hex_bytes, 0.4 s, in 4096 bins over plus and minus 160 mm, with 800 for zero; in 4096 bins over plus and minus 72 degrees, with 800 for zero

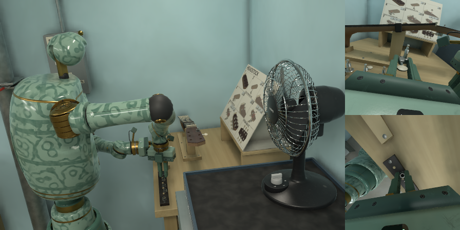R -101 708 1253, -1 100 0, 96 1 -27, 12. L -97 642 1417, 100 -1 8, 8 1 -100, 24. Base. Camera 735, -3 33 94, 100 9 0

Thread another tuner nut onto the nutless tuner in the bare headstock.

8007FF5AD7F27FD727FFF800800800800800800FF0800800800
